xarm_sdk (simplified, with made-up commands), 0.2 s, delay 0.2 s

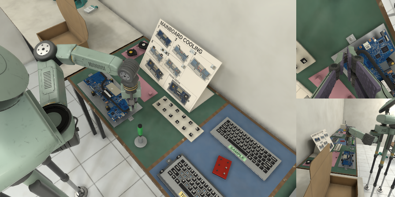R 561 18 86, 1 0 -100, -82 57 -1, 5. Base. Camera 227 -494 974, 38 45 -81, 76 -65 0
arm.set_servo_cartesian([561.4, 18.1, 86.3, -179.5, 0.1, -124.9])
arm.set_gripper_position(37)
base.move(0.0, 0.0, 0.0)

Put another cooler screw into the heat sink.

arm.set_servo_cartesian([523.8, 125.2, 82.5, -179.9, 0.1, -124.9])
arm.set_gripper_position(17)
